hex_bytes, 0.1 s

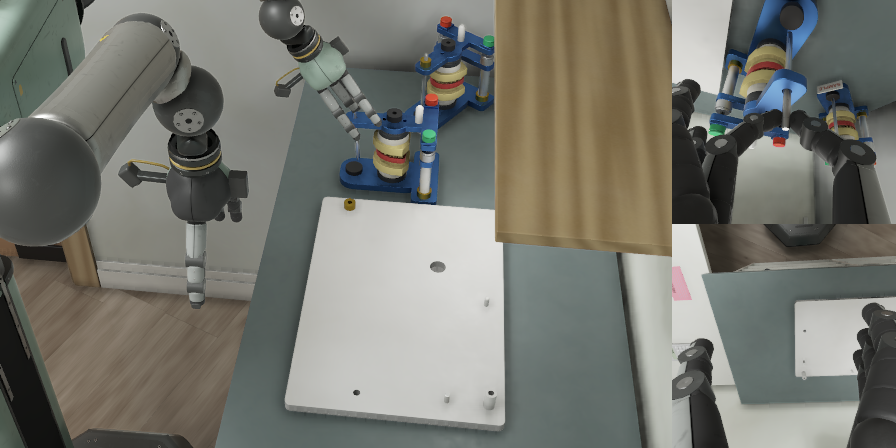R -163 844 823, 0 100 0, 9 0 100, 126, tips 0 -75 145, 23 74 147, 0 74 147, -23 74 147. L 28 1036 1392, 52 85 12, -26 2 96, 3, tips 0 13 144, 23 -77 145, 0 -8 146, -23 -80 144. Base. Camera 1223, 0 70 72, 100 0 0

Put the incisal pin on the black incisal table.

800800800800800800000800800800800800800800800800800800800800800800800800800FFF800800800800800800800800800800800800800800800
